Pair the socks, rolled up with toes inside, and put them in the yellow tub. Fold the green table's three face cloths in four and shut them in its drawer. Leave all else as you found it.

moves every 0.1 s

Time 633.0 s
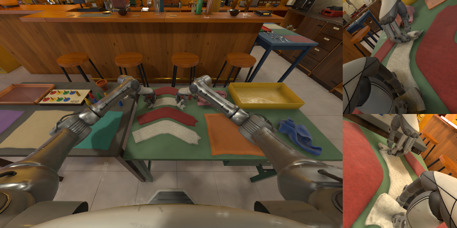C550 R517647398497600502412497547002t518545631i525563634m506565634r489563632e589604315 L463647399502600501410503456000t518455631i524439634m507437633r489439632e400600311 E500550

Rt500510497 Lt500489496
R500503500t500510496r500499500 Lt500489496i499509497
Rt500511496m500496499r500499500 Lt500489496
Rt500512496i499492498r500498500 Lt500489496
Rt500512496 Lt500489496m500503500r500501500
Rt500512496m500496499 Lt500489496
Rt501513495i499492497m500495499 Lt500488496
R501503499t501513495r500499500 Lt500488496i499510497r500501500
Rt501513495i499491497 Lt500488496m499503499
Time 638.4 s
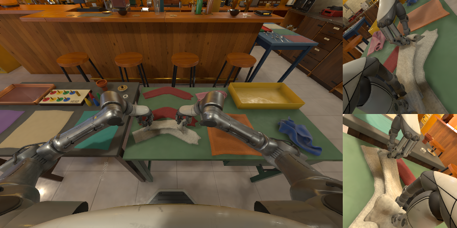C550 R516634344498600500412498547002t518545632i525563635m506563635r489559632e610614291 L465634344502600501410502456000t518454633i524439635m506440635r489445632e375607282 E500550

R500505496501500500500t501514494 L501505496t501484493
R500507496t501514494 L501506496t501484493
R500509495t501514494 L501507495t501484493
R501510494t501514494 L500509494t501484493
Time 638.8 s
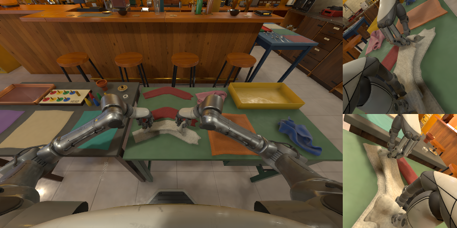C550 R515637343498600501412498547002t518545632i525563635m506563635r489559632e610616289 L465637343502600501410502456000t518454633i524439635m506440635r489445632e375609280 E500550

R501510494t501514494 L500510494t501484493
R501510494501500500500t501514494 L501510494t501484493
R501511494t501514494 L501510495t501484493
R501510495t501514494 L501509495t501484493
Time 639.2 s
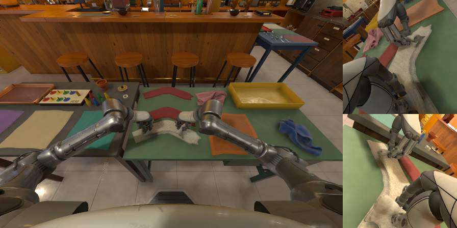C550 R515642341498600502412497547002t518545632i525563635m506563635r489559631e610618286 L465642341502600501410502456000t518454633i524439635m506440635r489445632e375611277 E500550

R501509496t501514494 L501508495t501484493
R501507496t501514494 L501507496t501484493
R501505497t501514494 L501505497t501484493
R500503498t501514494 L500503498t501484493
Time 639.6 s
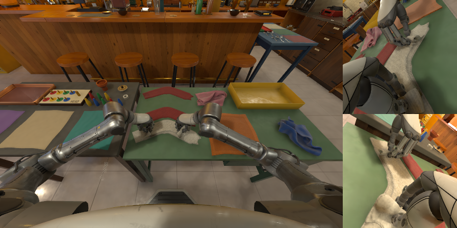C550 R515644340498600502412497547002t518545632i525563635m506563635r489559631e610620284 L465644339502600501410502456000t518454633i524439635m506440635r489445632e375612275 E500550

Rt501514494 Lt501484493
Rt501514494 Lt501484493
R501499499t501514494 Lt501484493i498514495
Rt501514494 Lt501484493
Rt501512496i498490497 Lt501486494i498512495m500504498r500499500
R503500498t500504499i499494499m500497499r500503500 L500500498t500494497i499506497m500500499r500495500
R504500498t498494501i500501500m500502500r500507500 L498500498t499504500i500500499m500498500r500492500
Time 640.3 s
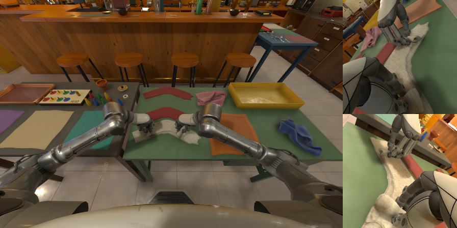C550 R516645339498600502412497547002t518545632i525563635m506563635r489560631e610620283 L465645339502600501410502456000t518454633i525439635m506440634r489444631e375612275 E500550

R504500498t498488502i500505500m500505500r500509500 L498500498t498511502i500494500m500493501r500491499
R504500498t498490502i500503500m500502500r500504500 L498499498t498509502i500497500m500496501r500494500
R504501497t498491501i500505500m500504500r500505500 L498499498t498510502i500493501m500494501r500494500
R504501497t499497500i500502500m500502500r500502500 L498499498t499504500i500496500m500498500
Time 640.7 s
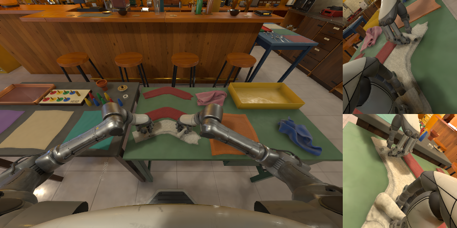C550 R517645339498600502412497547017t516534634i525567635m506567635r489567631e612620282 L463645339502600501410502456014t516465634i525435635m506434635r489435631e374612274 E500550

R504501498t499495500i500505500m500505500r500505500 L498500497t499505500i500494500m500495500r500494500
R504501498t500498500i500502500m500502500r500502500 L498500497t500501500i500499500m500499500r500498500
R503501498t499495500i500505500m500504500r500504500 L498499498t499503500i500497500m500496500r500496500
R503501498i500502500m500502500r500502500 L498499498i500499500r500498500
